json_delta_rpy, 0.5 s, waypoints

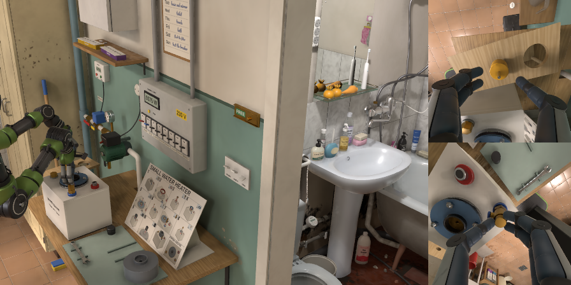R 485 6 269, 0 0 -100, -74 -68 1, 14, tips 0 -16 145, 12 14 146, -12 14 147. L 649 322 227, 0 0 -100, 92 -40 0, 56, tips 0 37 145, 12 -36 147, -12 -36 146. Base. Camera -408 -1610 1207, 68 62 -40, 67 -74 1

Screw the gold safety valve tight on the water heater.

{"right": {"position": {"x": -1.1, "y": 0.8, "z": 0.5}, "rotation": {"roll": 0.0, "pitch": 0.1, "yaw": 40.6}, "grip": 0.16, "thumb": {"thumb_x": 0.0, "thumb_y": -2.6, "thumb_z": -0.2}, "index": {"index_x": 0.0, "index_y": 3.5, "index_z": -0.1}, "middle": {"middle_x": 0.0, "middle_y": 4.3, "middle_z": -0.1}}, "left": {"position": {"x": 0.1, "y": 0.1, "z": 0.0}, "grip": 0.45, "thumb": {"thumb_x": 0.0, "thumb_y": 0.3, "thumb_z": 0.0}, "index": {"index_x": 0.0, "index_y": 0.0, "index_z": -0.8}, "middle": {"middle_x": 0.0, "middle_y": 0.1, "middle_z": 0.0}}, "base": {"forward": 0.2, "left": 0.1, "turn_left": 0.0}}
